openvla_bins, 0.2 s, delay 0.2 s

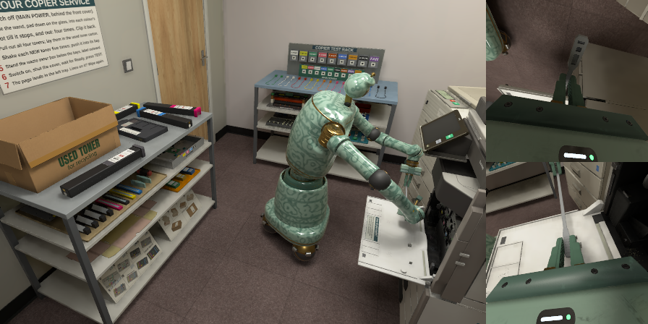R 900 270 1657, 35 7 93, 91 21 -36, 12. L 1014 141 1872, -17 97 16, 91 21 -35, 7. Base. Camera 1629, 0 -86 -50

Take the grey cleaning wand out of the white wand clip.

128 128 128 128 128 128 0 128 128 128 128 128 128 0 127 144 128
